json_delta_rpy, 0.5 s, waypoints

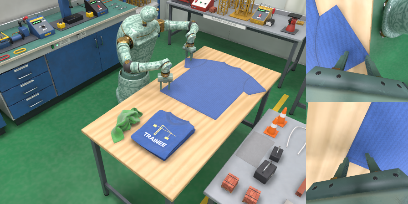R 656 -313 830, 0 0 -100, 77 64 0, 50. L 539 178 828, 0 0 -100, -97 26 0, 50. Base. Camera 1625 -1569 2033, -50 58 -65, 76 65 -1

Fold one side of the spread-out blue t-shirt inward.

{"right": {"position": {"x": -0.6, "y": -0.4, "z": -15.3}}, "left": {"position": {"x": 0.2, "y": 0.2, "z": -13.7}}, "base": {"forward": 0.0, "left": 0.3, "turn_left": 0.0}}
